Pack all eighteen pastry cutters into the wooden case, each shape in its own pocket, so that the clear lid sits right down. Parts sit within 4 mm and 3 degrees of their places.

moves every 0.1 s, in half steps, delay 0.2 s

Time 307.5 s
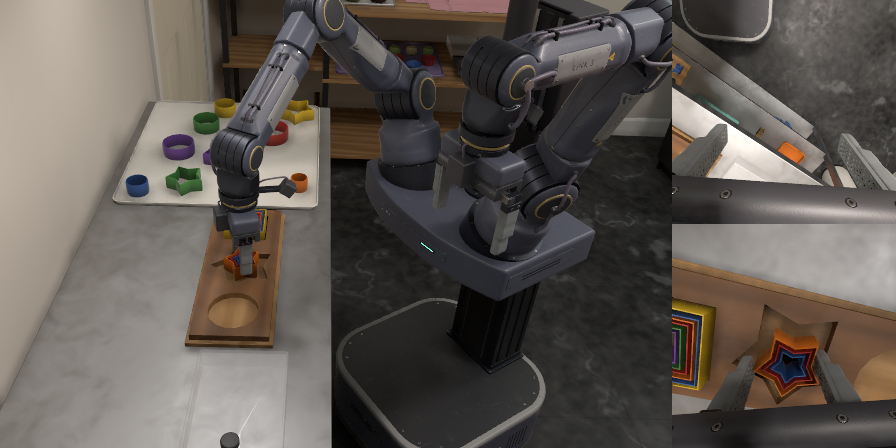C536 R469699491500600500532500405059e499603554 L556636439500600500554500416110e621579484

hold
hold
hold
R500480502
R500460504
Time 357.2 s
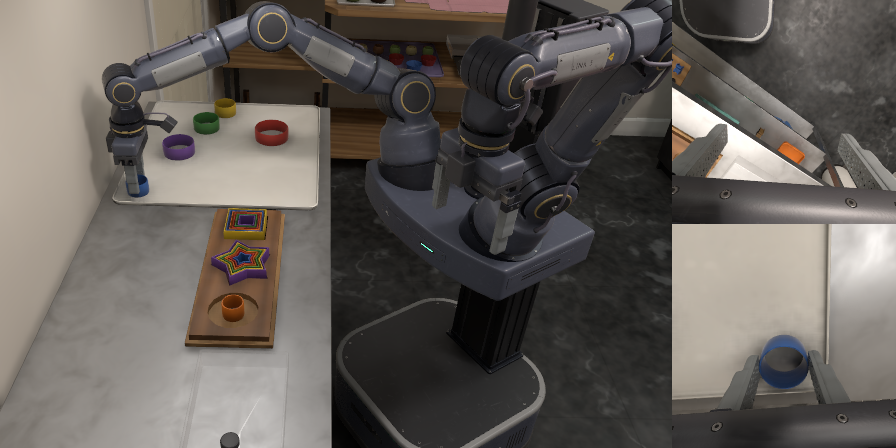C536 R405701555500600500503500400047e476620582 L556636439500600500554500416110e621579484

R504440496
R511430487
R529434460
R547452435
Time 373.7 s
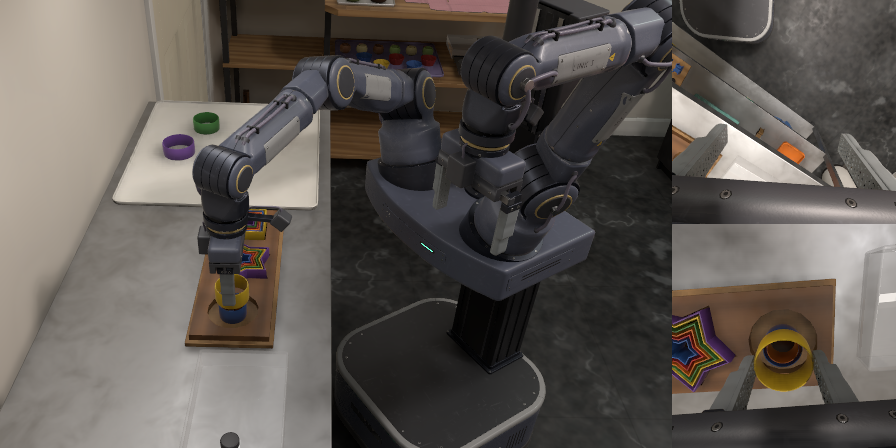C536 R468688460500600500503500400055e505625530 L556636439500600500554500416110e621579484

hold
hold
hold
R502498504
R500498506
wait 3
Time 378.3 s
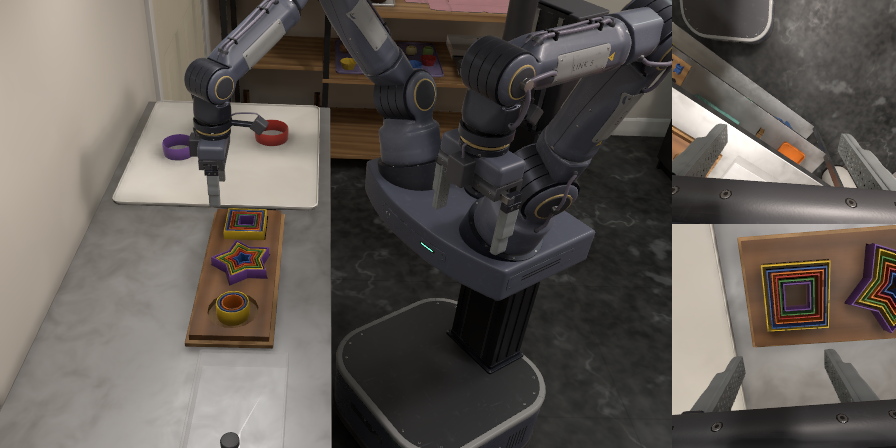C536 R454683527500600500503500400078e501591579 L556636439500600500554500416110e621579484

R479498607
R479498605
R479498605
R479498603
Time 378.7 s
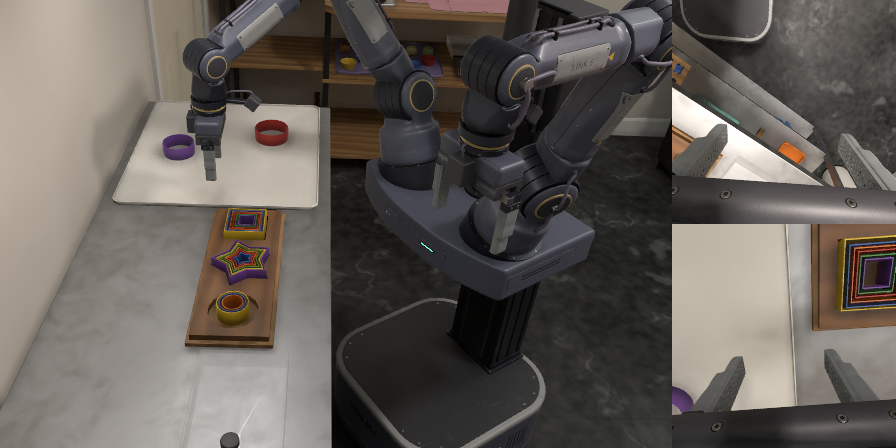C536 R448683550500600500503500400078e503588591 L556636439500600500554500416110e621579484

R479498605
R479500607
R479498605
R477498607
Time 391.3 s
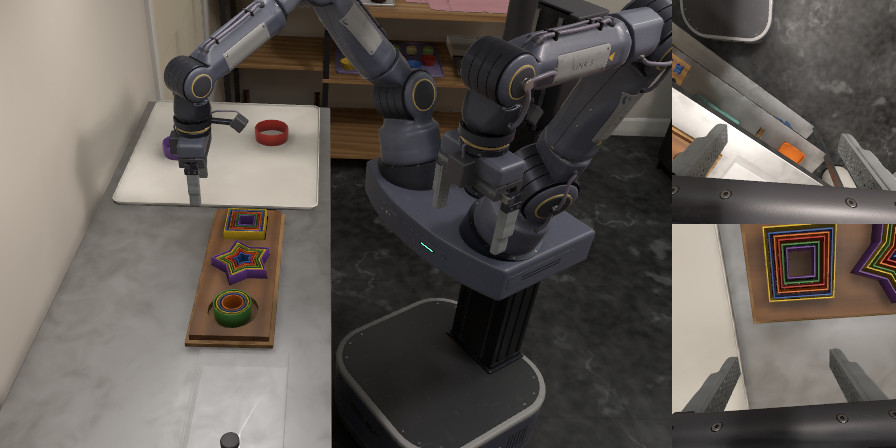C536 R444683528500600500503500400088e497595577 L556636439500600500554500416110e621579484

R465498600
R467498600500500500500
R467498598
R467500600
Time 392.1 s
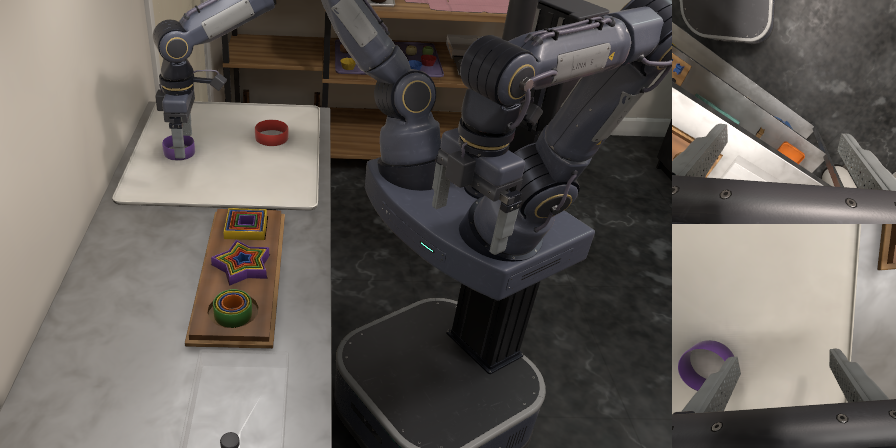C536 R429683571500600500503500400088e496593597 L556636439500600500554500416110e621579484

R470518590
R475534576
R482544557
R490542533e481522517
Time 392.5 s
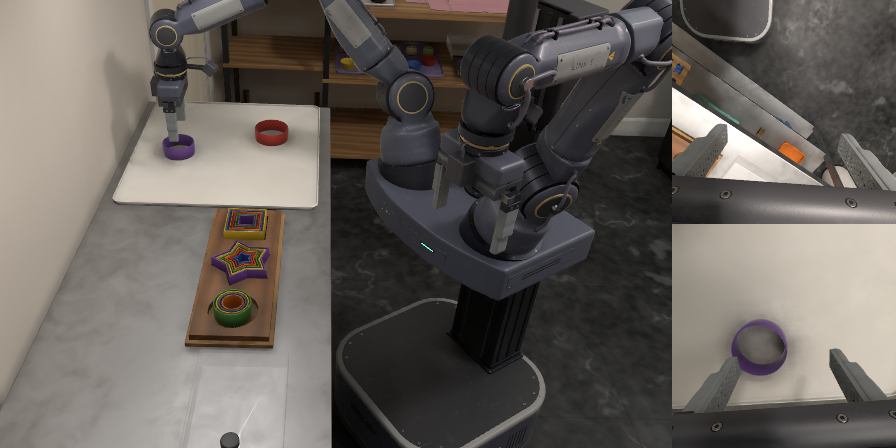C536 R421686592500600500503500400088e493597603 L556636439500600500554500416110e621579484

R497530514
R500516504
hold
hold
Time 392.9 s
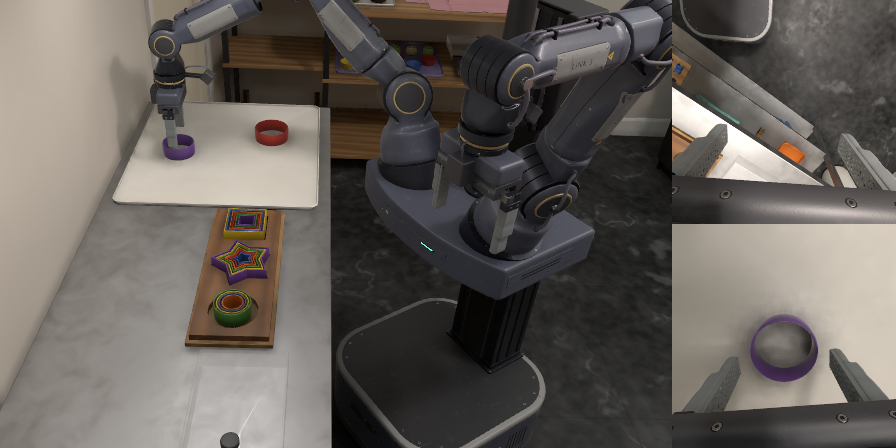C536 R419694598500600500503500400088e489601607 L556636439500600500554500416110e621579484

hold
hold
R502498498
R504498496
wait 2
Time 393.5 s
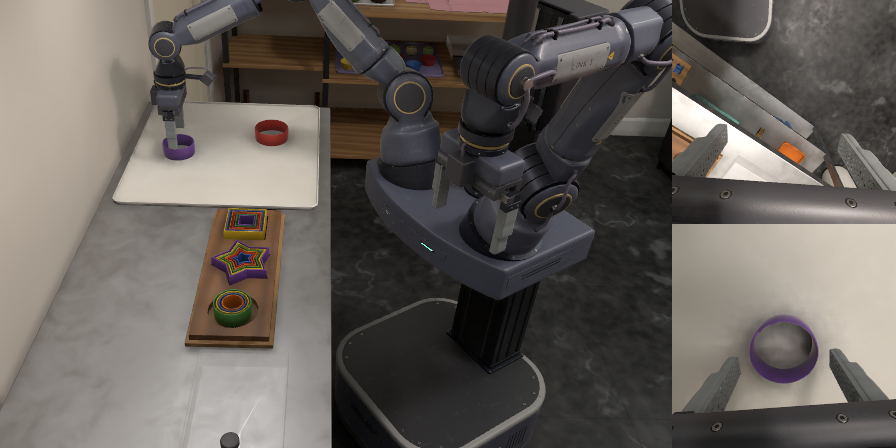C536 R419695598500600500503500400088e489601606 L556636439500600500554500416110e621579484

hold
R502512500
R502526500
R502530502
R502522502
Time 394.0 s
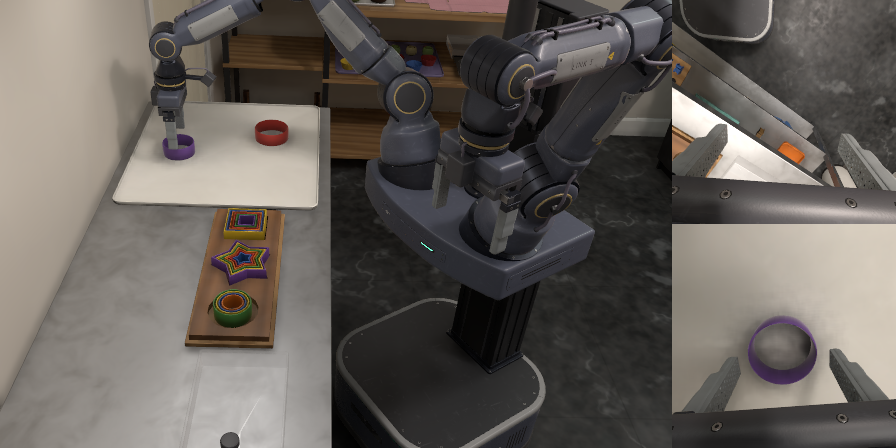C536 R419696597500600500503500400088e489601606 L556636439500600500554500416110e621579484

R502512500
hold
R502500500
hold
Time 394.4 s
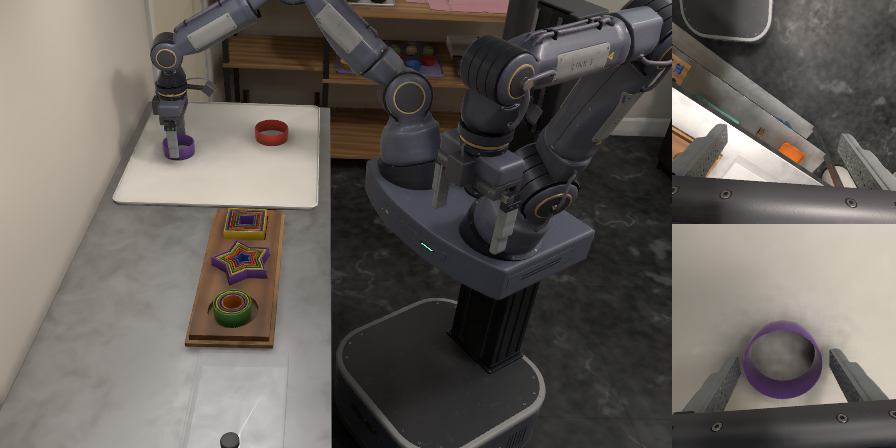C536 R419701597500600500503500400088e487603606 L556636439500600500554500416110e621579484

R502498500500500500479
hold
hold
hold
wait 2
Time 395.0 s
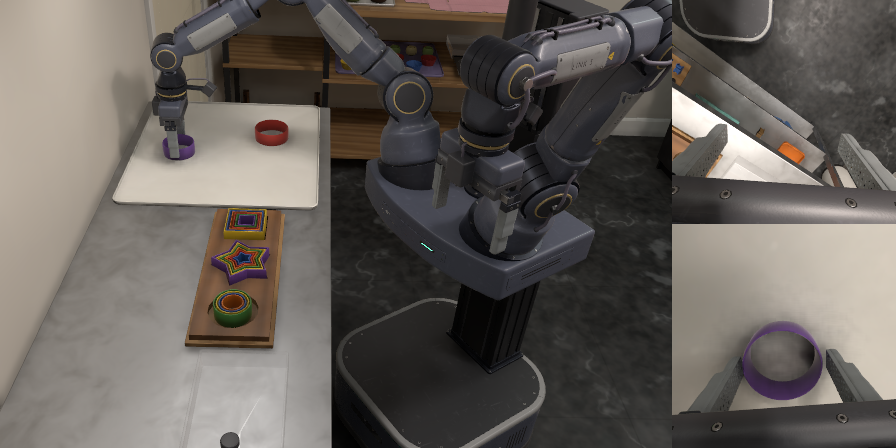C536 R419701597500600500503500400075e487603606 L556636439500600500554500416110e621579484

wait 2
R502480500
R502460500
R505436492
R510426479
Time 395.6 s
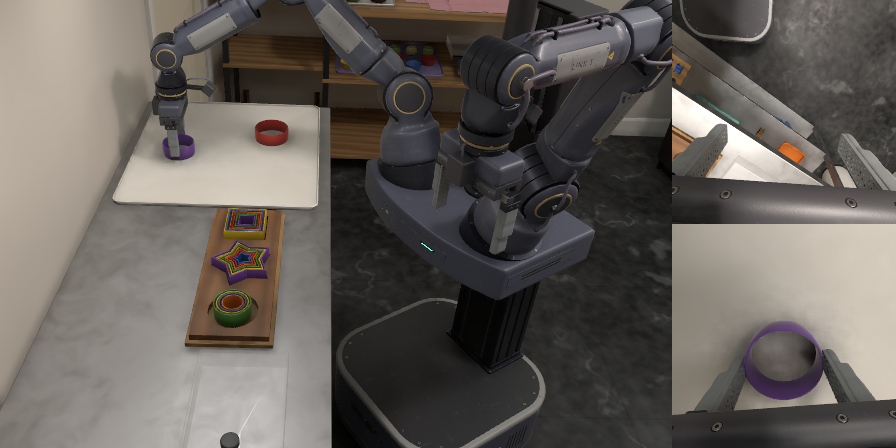C536 R419700597500600500503500400074e488603606 L556636439500600500554500416110e621579484

R520434447
R532454418
R537474400
R539490396
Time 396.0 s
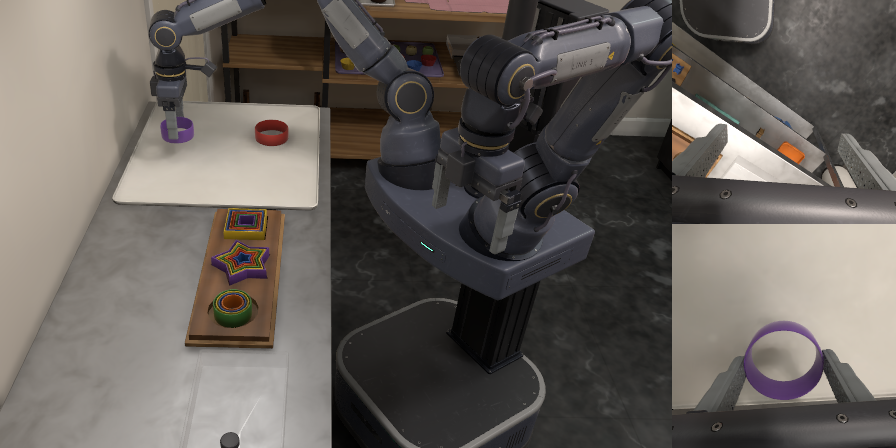C536 R421686592500600500503500400074e493597605 L556636440500600500554500416110e621579484

R539496394
R539498398
R539498394
R539498394
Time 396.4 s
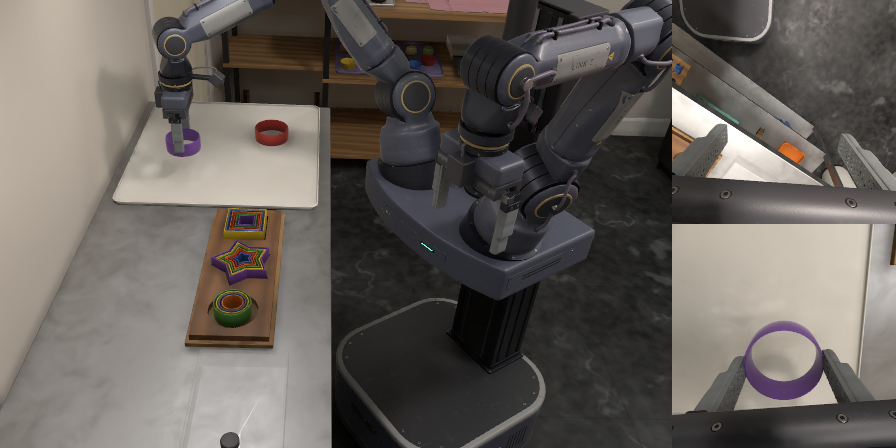C536 R429683570500600500503500400074e496594597 L556636439500600500554500416110e620579484

R539498396
R539498396
R537498396
R537498398
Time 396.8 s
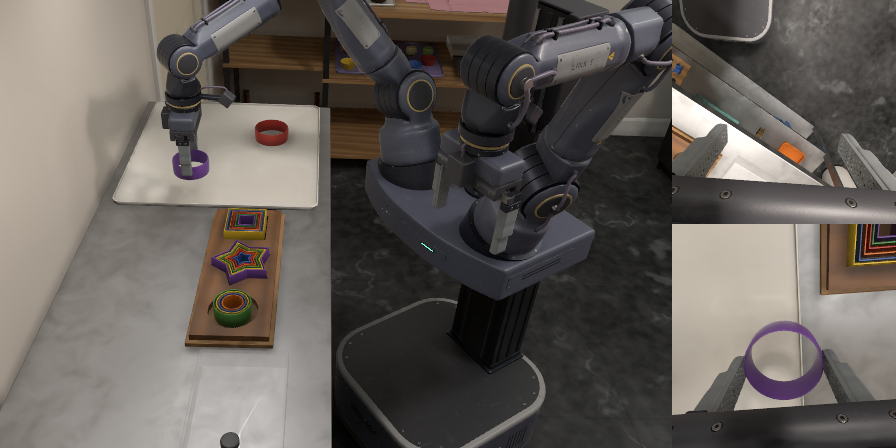C536 R438683547500600500503500400074e497593588 L556636439500600500554500416110e621579484

R539498396
R539498398
R539500396
R537500398
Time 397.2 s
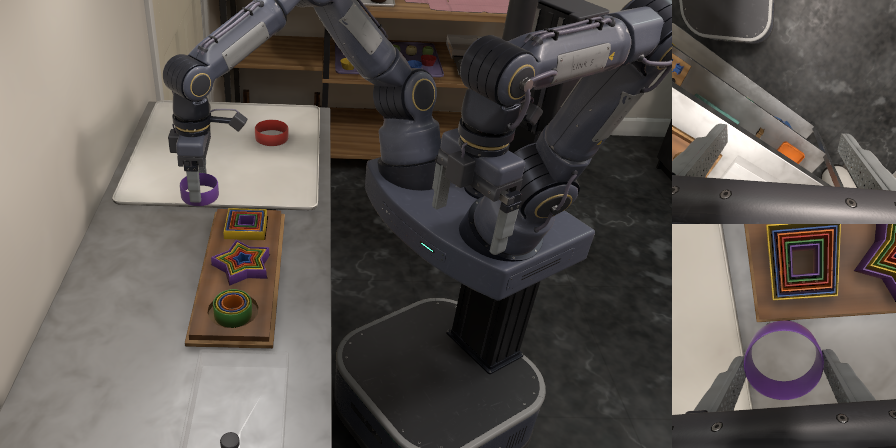C536 R446683524500600500503500400074e497595576 L556636439500600500554500416110e621579484

R537498398
R537498396e503534434
R539498396
R539498396
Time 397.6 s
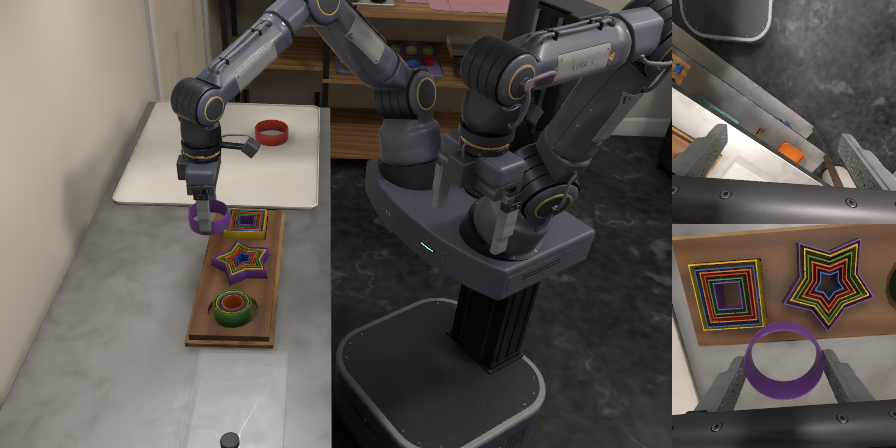C536 R454683501500600500503500400074e498600561 L556636439500600500554500416110e621579484

R539500396
R537504400
R532510412
R527516426
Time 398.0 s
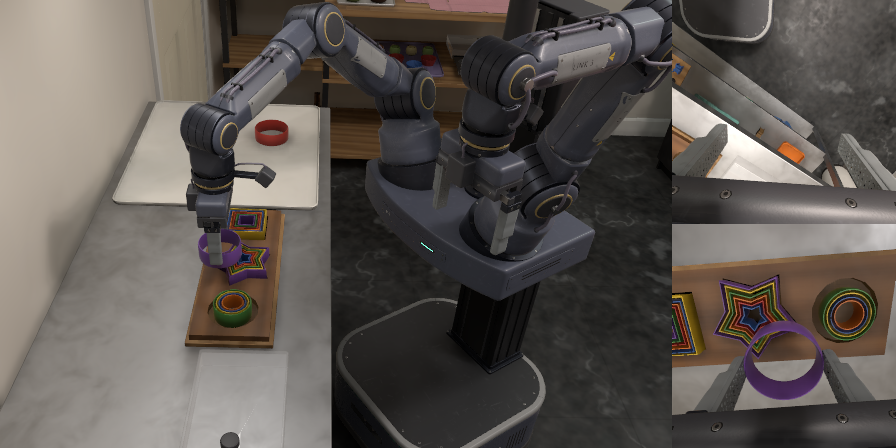C536 R462683478500600500503500400074e500609545 L556636439500600500554500416110e621579484

R520522449
R512522473
R503512492
R500502500
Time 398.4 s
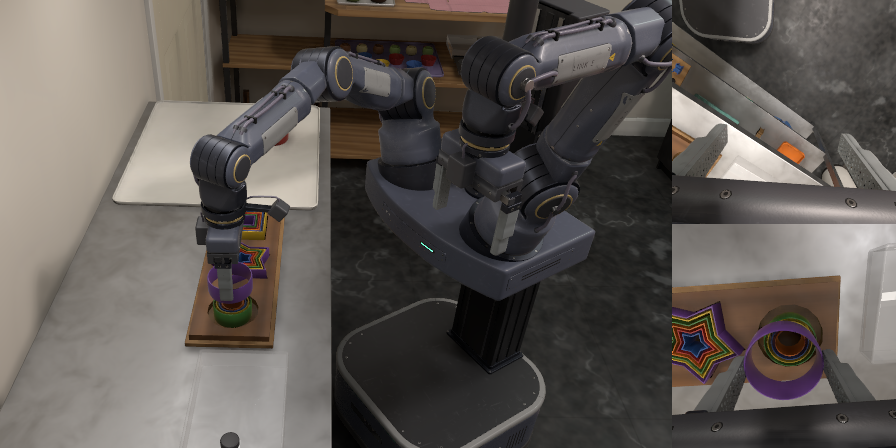C536 R468686462500600501503501400074e504623531 L556636439500600500554500416110e621579484

hold
hold
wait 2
R500500506
hold
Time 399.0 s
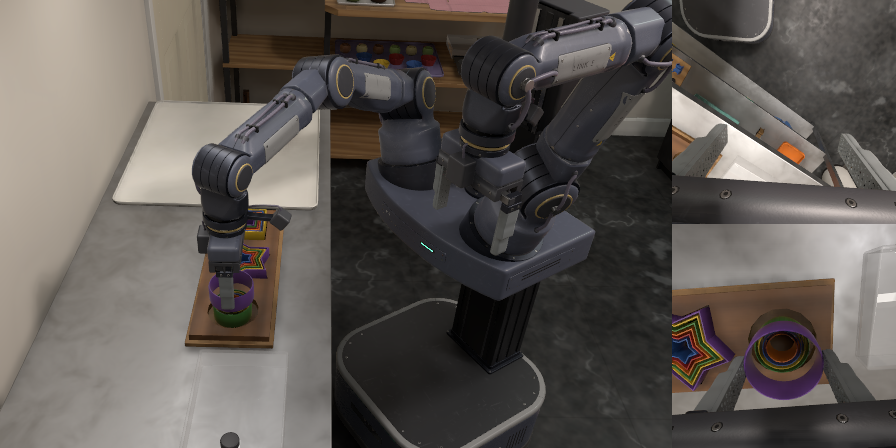C536 R468688460500600500503500400074e504625530 L556636439500600500554500416110e621579484

hold
hold
R502506504
R502514504
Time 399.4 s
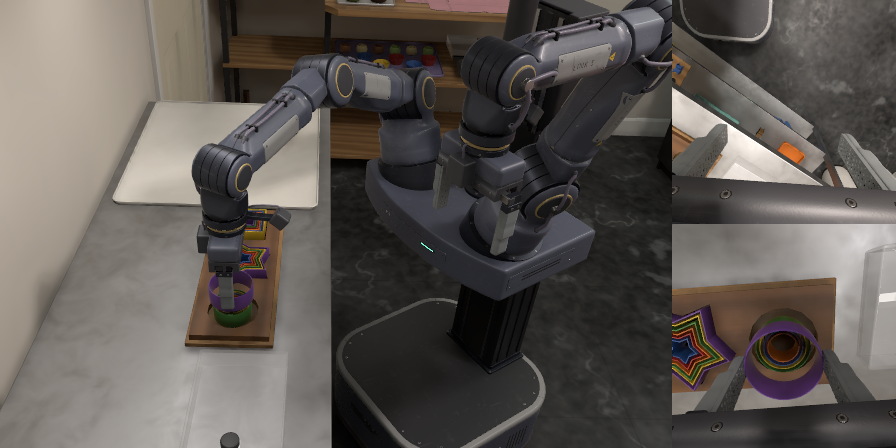C536 R468688461500600500503500400074e504624530 L556636439500600500554500416110e621579484

R500518504
R500520502
R502524502
R502526504
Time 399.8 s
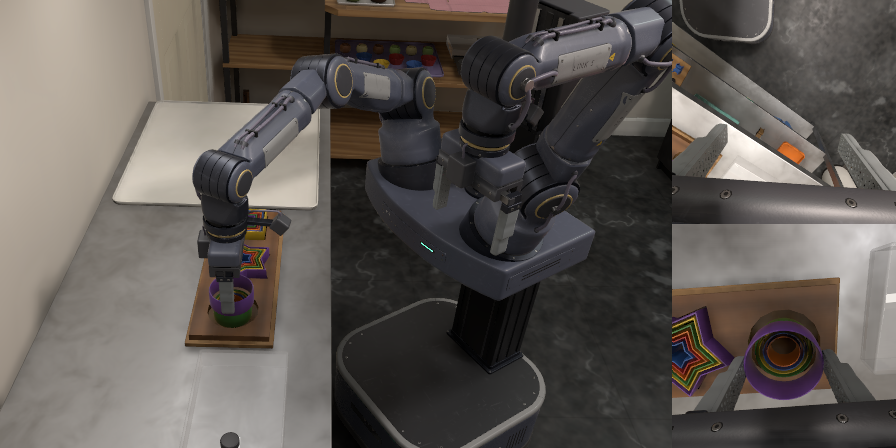C536 R468692461500600500503500400074e504625530 L556636439500600500554500416110e621579484

R500522504
R500518502
R502514502
R502510502
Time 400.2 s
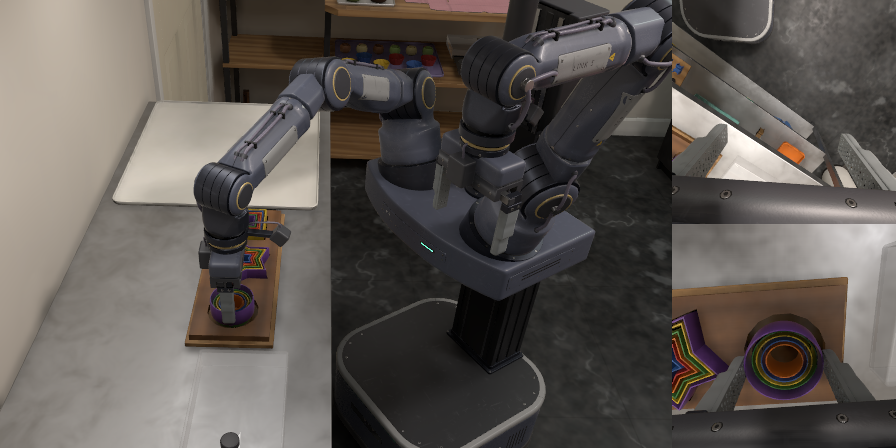C536 R468697461500600500503500400074e503626530 L556636439500600500554500416110e621579484

hold
hold
R500498502500500500510
R500498502500500500509
hold
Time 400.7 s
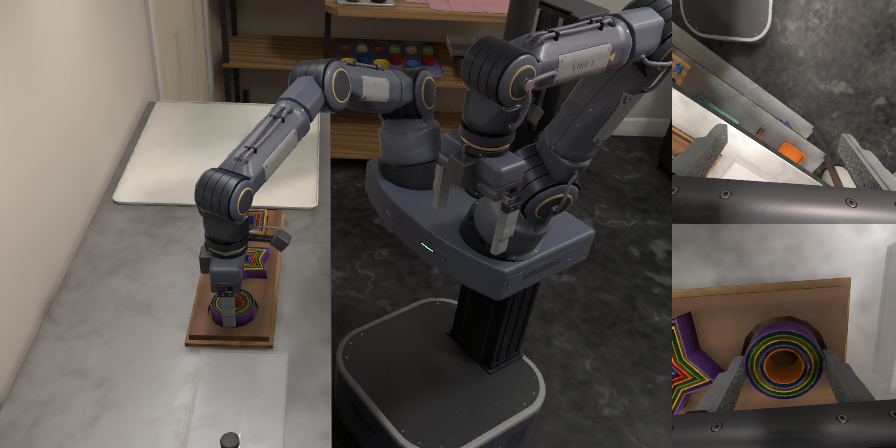C536 R468699461500600500503500400074e503627530 L556636439500600500554500416110e621579484

hold
hold
hold
hold
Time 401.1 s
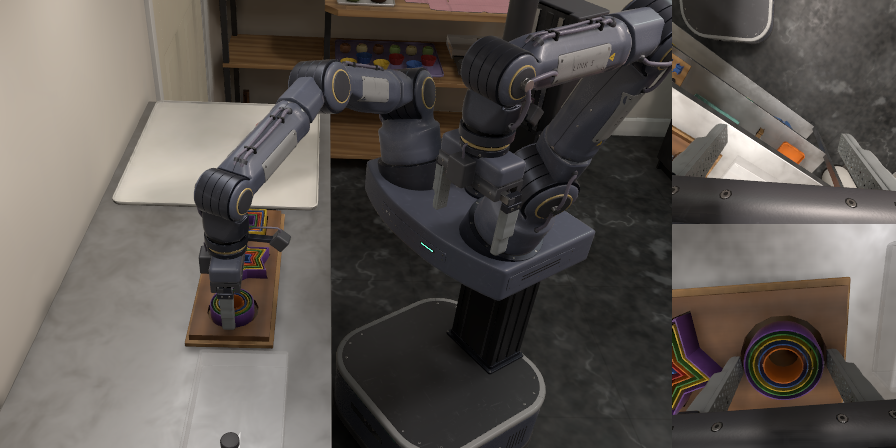C536 R468699461500600500503500400083e503627530 L556636439500600500554500416110e621579484

hold
R502482504
R502464506
R501444516
R502434532
R502444562
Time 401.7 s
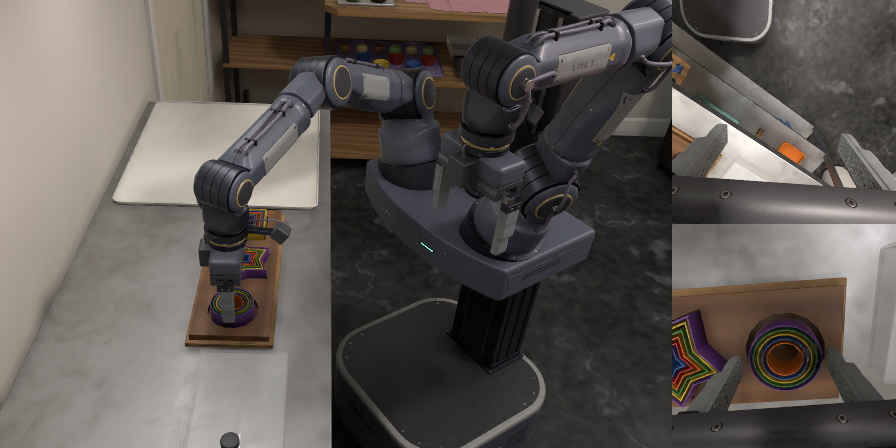C536 R468694461500600500503500400083e503625530 L556636439500600500554500416110e621579484

R504458590500500500514
R503476606
R504488609
R504498609
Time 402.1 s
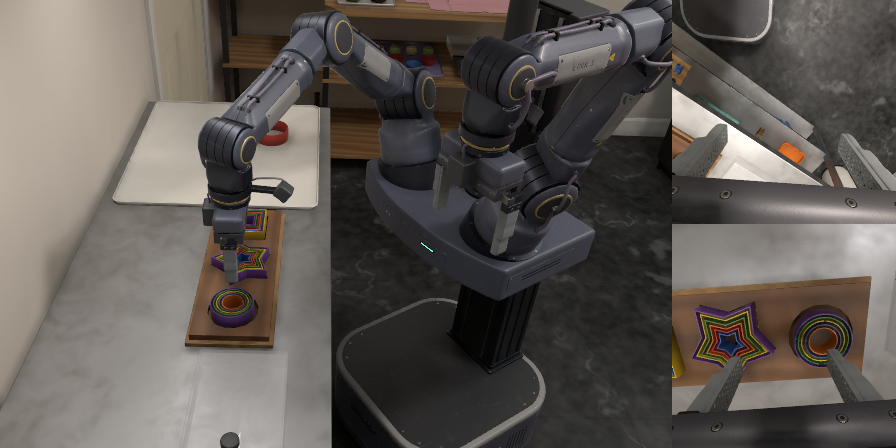C536 R469683476500600500503500400083e503609542 L556636439500600500554500416110e621579484

R505498607
R502498608e502458582
R505498607e504464582
R505500607
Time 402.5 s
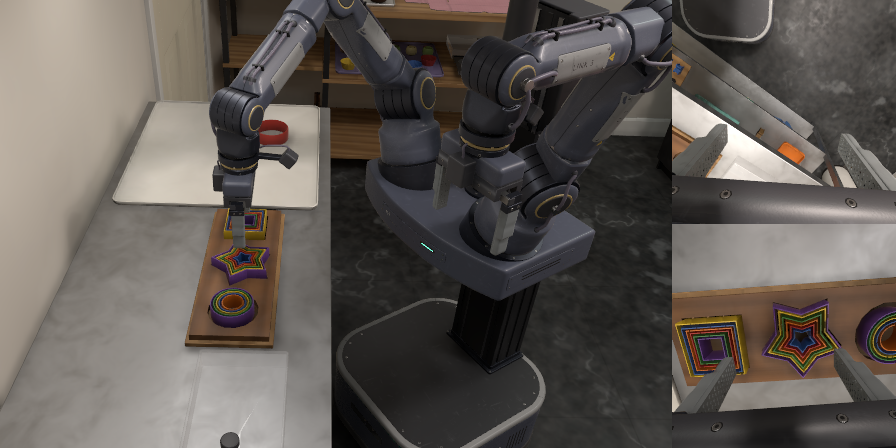C536 R469683499500600500503500400097e504595561 L556636439500600500554500416110e621579484

R505500607
R504498611
R504498611
R504498609
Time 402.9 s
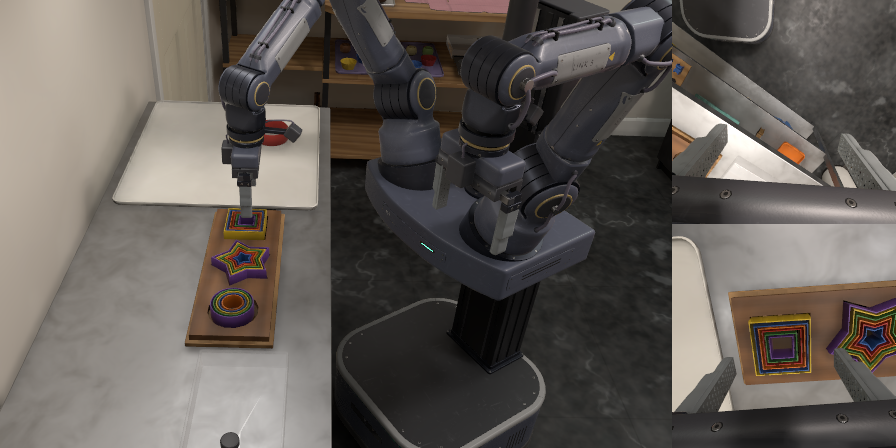C536 R470683522500600500503500400097e506587578 L556636439500600500554500416110e621579484

R502500608
R503500606
R504498609
R507498607
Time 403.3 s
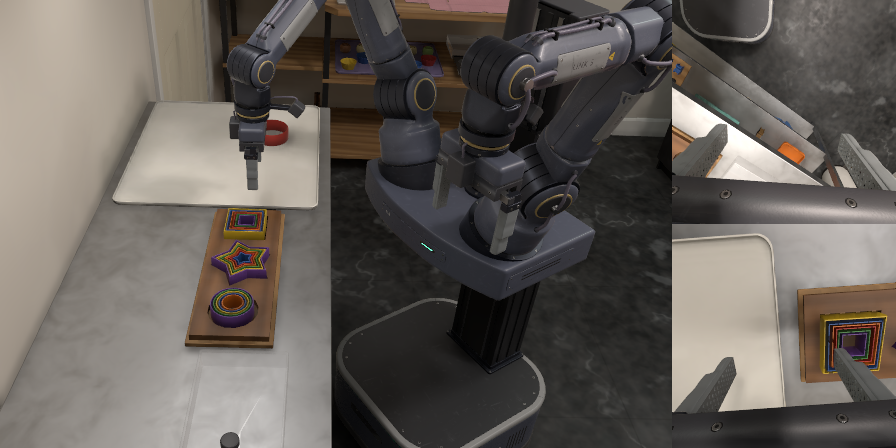C536 R470683545500600500503500400097e512583594 L556636439500600500554500416110e620579484

R504500609
R502500608
R504498609
R505498607
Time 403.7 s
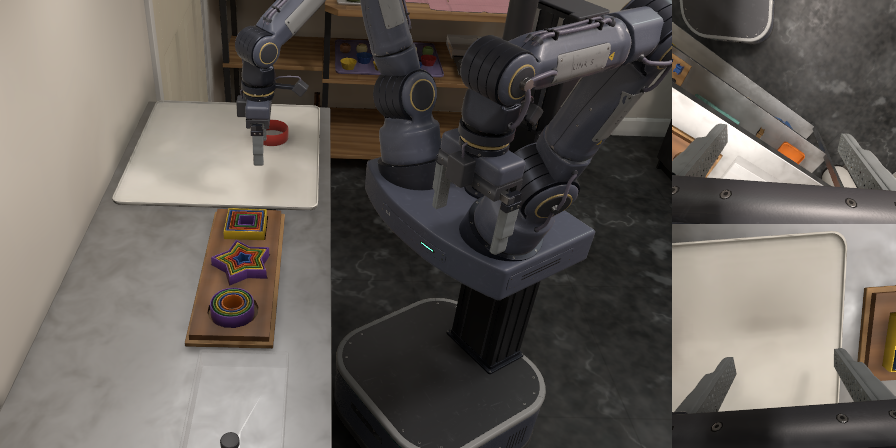C536 R471683568500600499503500400097e521580607 L556636439500600500554500416110e620579484

R504500609
R505500605
R505502607
R505508607
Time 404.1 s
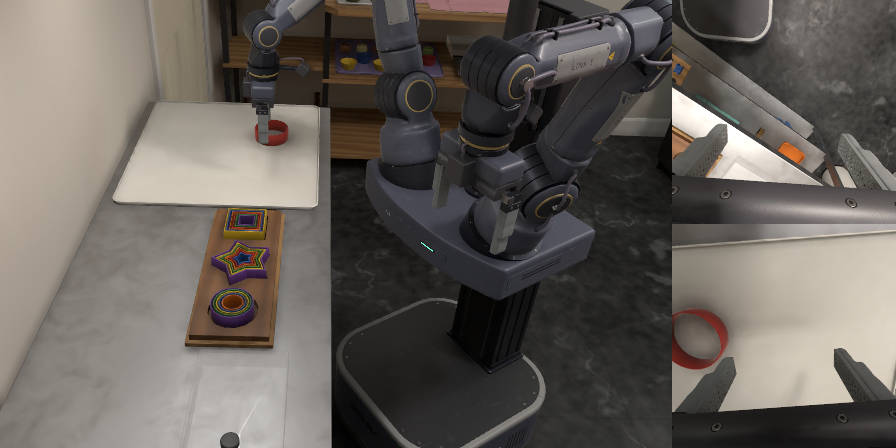C536 R472683591500600499503499400097e530579615 L556636439500600500554500416110e620579484

R503518602
R504532582
R502544560
R501542536
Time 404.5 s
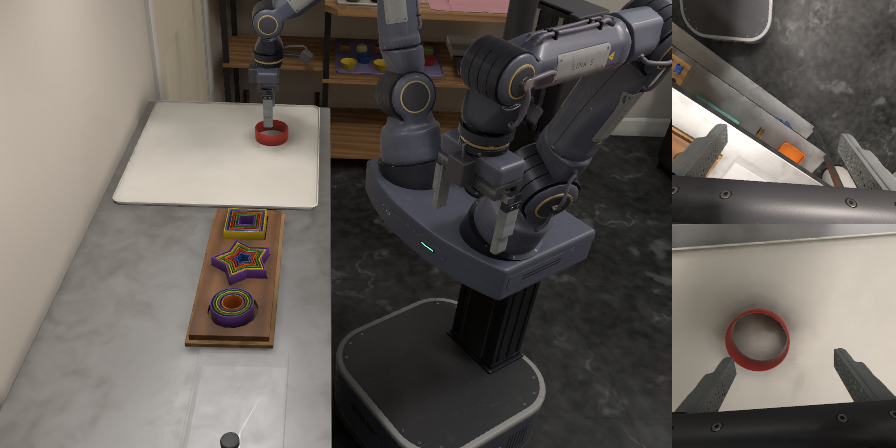C536 R473686613500600499503499400097e535579617 L556636439500600500554500416110e620579484

R501532516
R502516504
hold
R502500500
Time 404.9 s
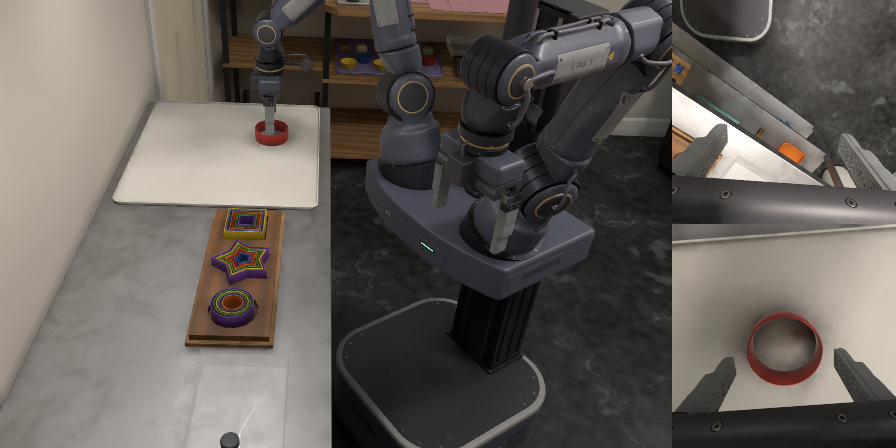C536 R473694620500600500503500400097e528580615 L556636439500600500554500416110e620579484

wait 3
R502498498
R502500496
hold
hold
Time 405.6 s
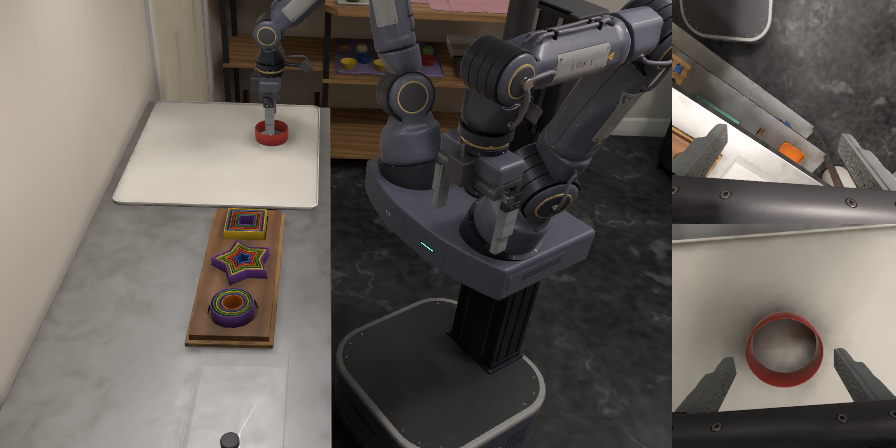C536 R473695620500600500503500400097e528580615 L556636439500600500554500416110e620579484

R502498500
hold
R502506502
R502520502
R502528502
R502526502
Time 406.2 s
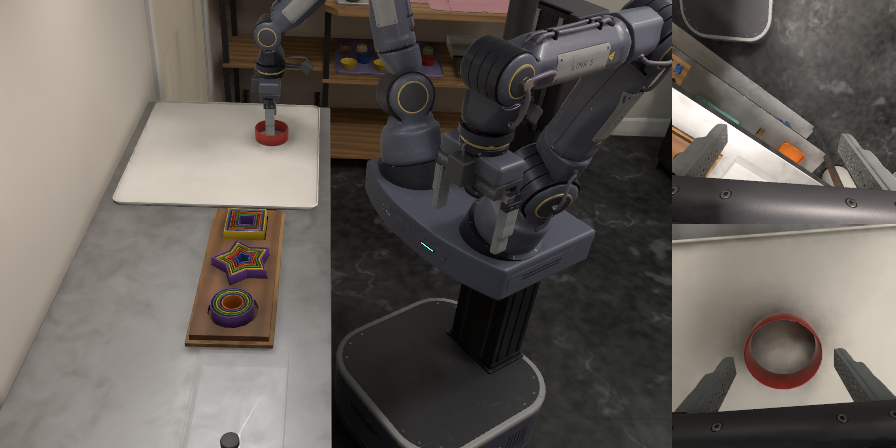C536 R473696619500600500503500400097e527580615 L556636439500600500554500416110e620579484

R502518502
R502508500
hold
hold
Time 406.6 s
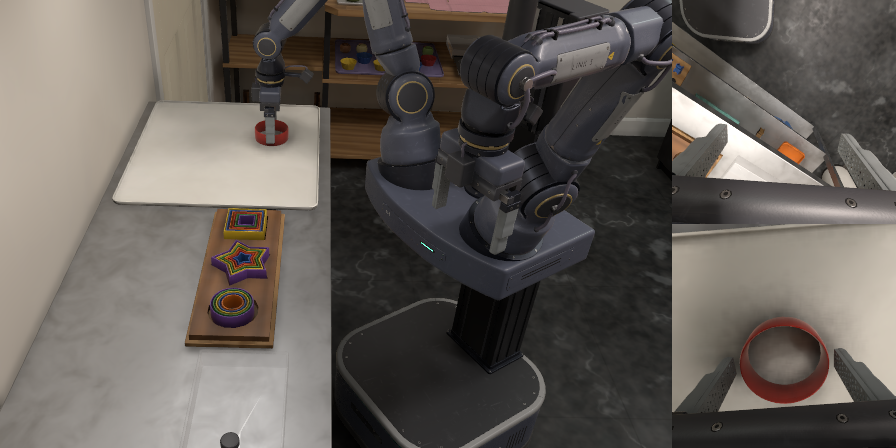C536 R473701620500600500503500400097e522582614 L556636439500600500554500416110e620579484

R500498500500500500479
hold
hold
hold
hold
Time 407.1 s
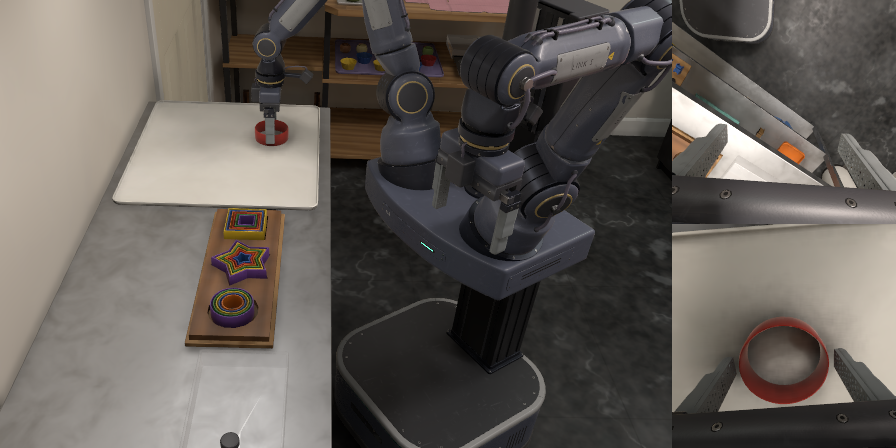C536 R473701620500600500503500400097e522582614 L556636439500600500554500416110e620579484

hold
hold
hold
R502482500
R502464500
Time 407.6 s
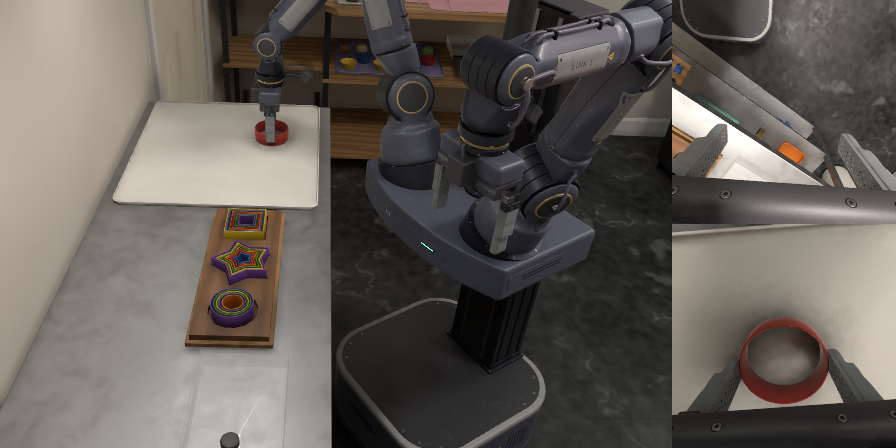C536 R473701620500600500503500400082e522582614 L556636439500600500554500416110e620579484

R502442496
R501430486
R499436454
R499454422
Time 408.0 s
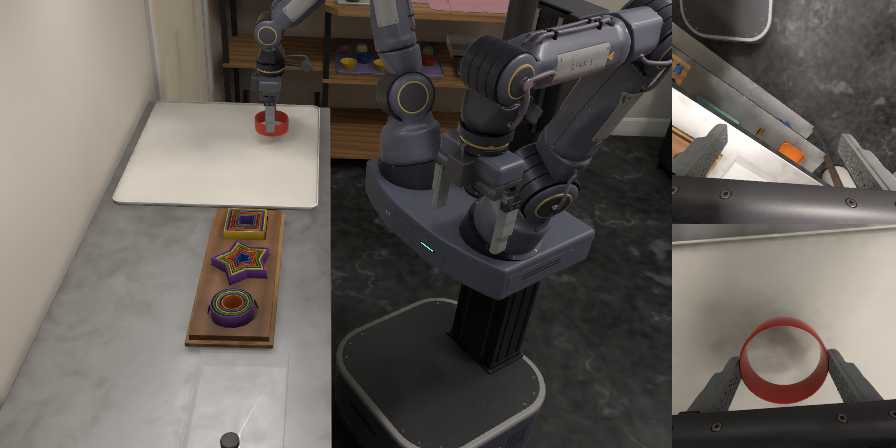C536 R473692619500600500503500400082e528580615 L556636439500600500554500416110e620579484

R499472404
R499486398
R497496394
R497500394
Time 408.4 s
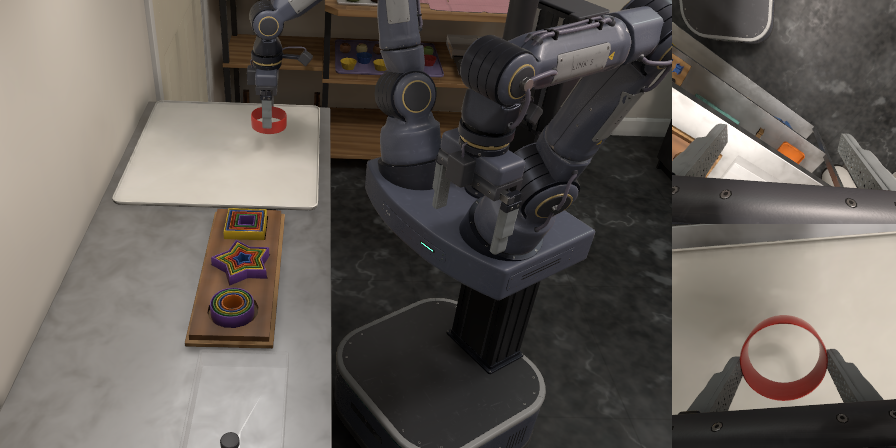C536 R472683602500600501503501400082e535579617 L556636439500600500554500416110e620579484

R499500394
R499498394
R497498394
R497498394
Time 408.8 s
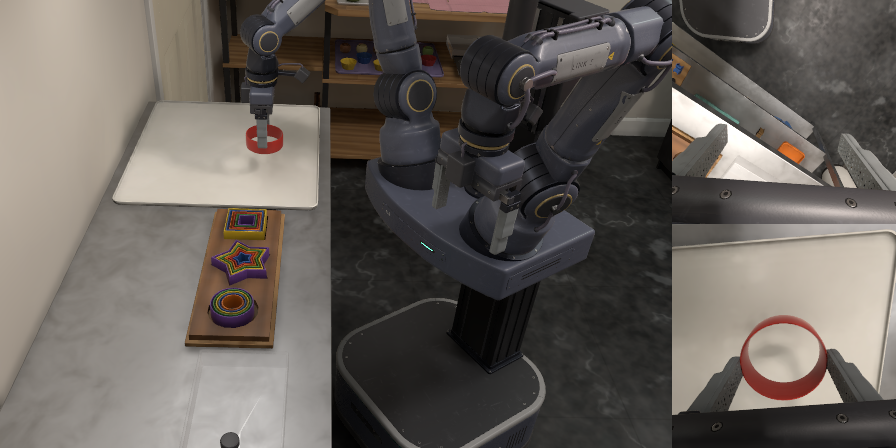C536 R472683579500600501503501400082e528580613 L556636439500600500554500416110e620579484

R497498396
R499498394498500502500
R499500396
R497498398
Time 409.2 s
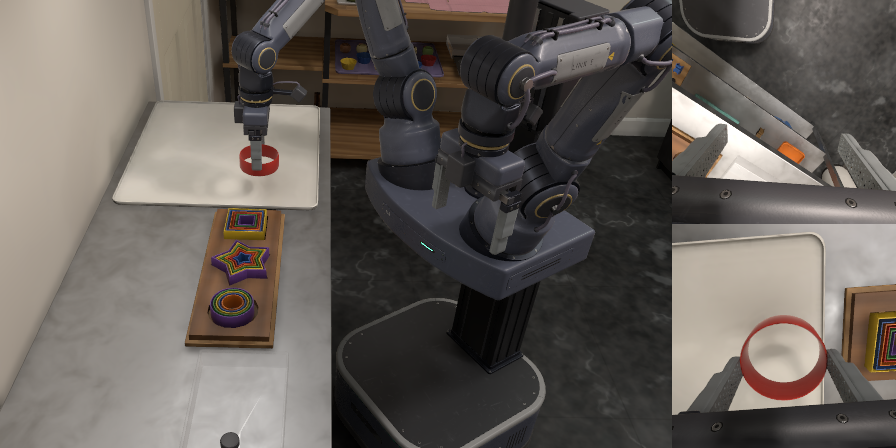C536 R471683555500600501503501400082e518581604 L556636439500600500554500416110e620579484

R497498396
R499498396
R499500396
R497498396
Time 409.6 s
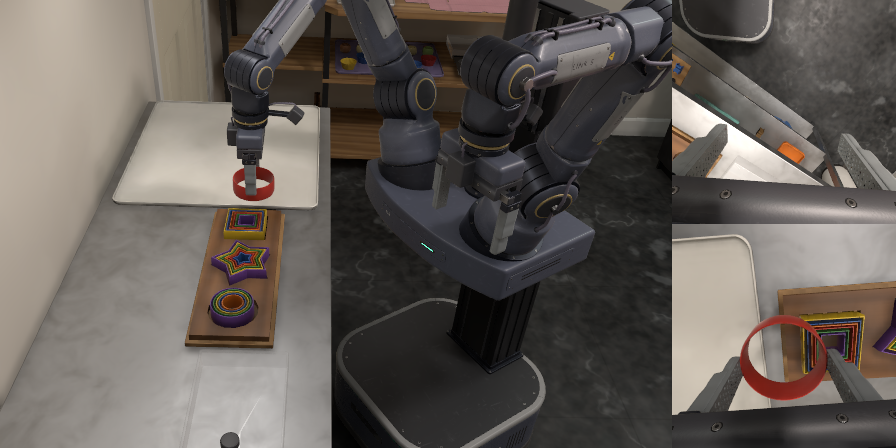C536 R470683532500600500503500400082e510584590 L556636439500600500554500416110e621579484

R497498398
R497498398
R499500396
R499500396
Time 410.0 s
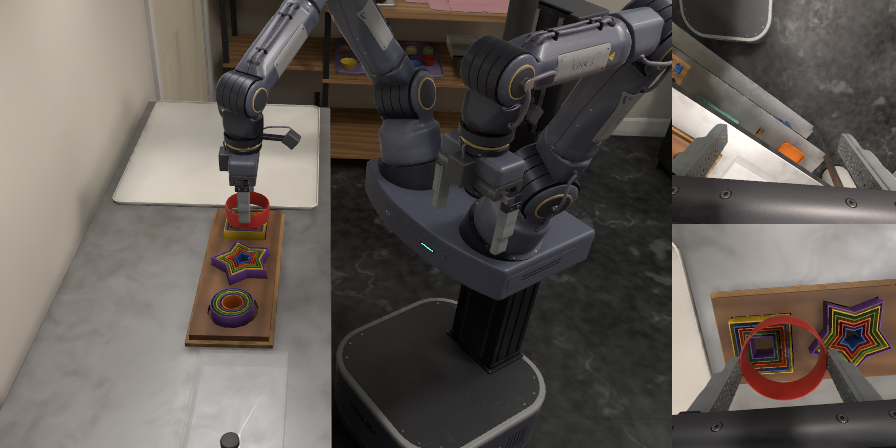C536 R470683509500600500503500400082e505589573 L556636439500600500554500416110e621579484

R497498398
R497498396
R497502396
R497504402
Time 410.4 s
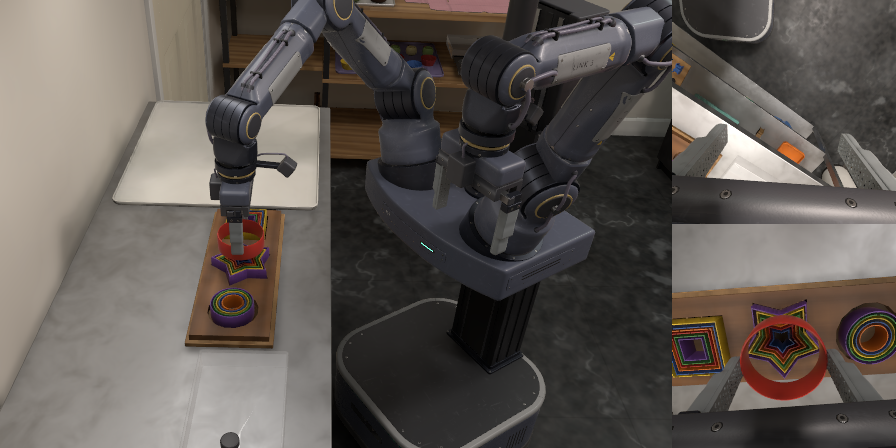C536 R469683486500600500503500400082e503599556 L556636439500600500554500416110e621579484

R498510410
R497516426
R499520452
R500520476
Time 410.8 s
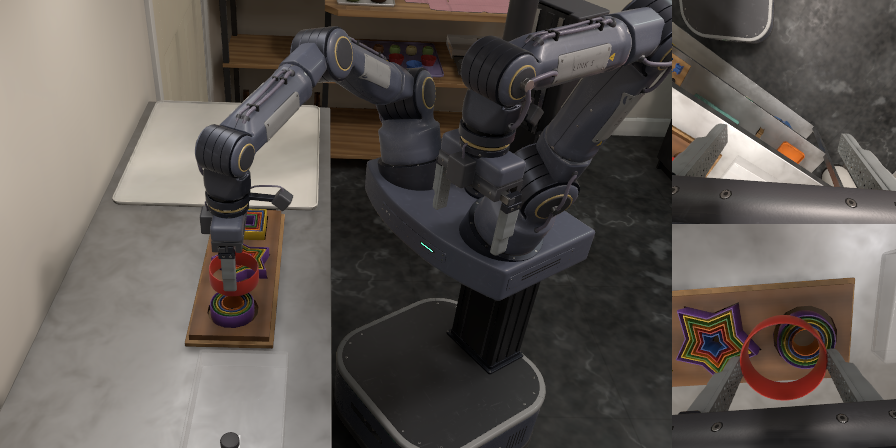C536 R469685466500600501503501400082e503615537 L556636439500600500554500416110e621579484

R499510492
R498502500
hold
hold
